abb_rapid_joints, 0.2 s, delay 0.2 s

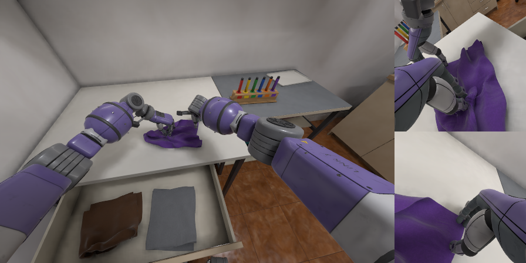R joints 89 2 -82 44 36 -52 57, 671 8 815, 0 0 -100, 100 0 0, 36, tips 15 21 124, 21 72 125, 4 72 125, -12 73 122. L joints 74 27 -45 59 82 -70 -63, 585 147 827, 0 0 -100, -26 96 0, 0, tips 15 -37 125, 22 -52 126, 4 -51 126, -13 -48 122. Torso joints 448. Base. Head 0 49. Camera 157 0 1331, 66 0 -75, 0 -100 0
T_ROB_R: MoveAbsJ [89.1,2.3,-82.0,44.3,36.5,-52.4,56.9], vmax, fine, tool0;
T_ROB_R: g_MoveTo 36.0;
T_ROB_R: Set_thumb [14.7,21.2,124.3];
T_ROB_R: Set_index [20.9,72.1,125.5];
T_ROB_R: Set_middle [3.7,72.3,125.3];
T_ROB_R: Set_ring [-12.5,73.1,121.6];
T_ROB_L: MoveAbsJ [73.9,27.4,-45.2,58.8,81.5,-70.2,-63.4], vmax, fine, tool0;
T_ROB_L: g_MoveTo 0.0;
T_ROB_L: Set_thumb [14.6,-37.2,125.2];
T_ROB_L: Set_index [22.0,-51.6,126.1];
T_ROB_L: Set_middle [3.6,-51.4,125.9];
T_ROB_L: Set_ring [-12.6,-47.6,121.6];
Set_torso [448.5];
Set_base [0.0,0.0,0.0];
Set_head [0.1,48.7];

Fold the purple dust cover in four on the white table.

T_ROB_R: MoveAbsJ [88.9,1.7,-81.9,43.0,36.6,-51.7,56.5], vmax, fine, tool0;
T_ROB_R: g_MoveTo 25.4;
T_ROB_R: Set_thumb [15.0,26.6,124.3];
T_ROB_R: Set_index [20.8,65.9,125.5];
T_ROB_R: Set_middle [3.7,66.1,125.2];
T_ROB_R: Set_ring [-12.5,66.6,121.6];
T_ROB_L: MoveAbsJ [74.0,27.3,-45.2,58.3,81.6,-70.2,-63.6], vmax, fine, tool0;
T_ROB_L: Set_thumb [22.2,-86.1,94.5];
T_ROB_L: Set_index [17.2,-21.5,108.7];
T_ROB_L: Set_middle [5.4,-36.5,117.1];
T_ROB_L: Set_ring [-12.6,-47.7,121.7];
Set_base [-0.2,0.0,0.0];
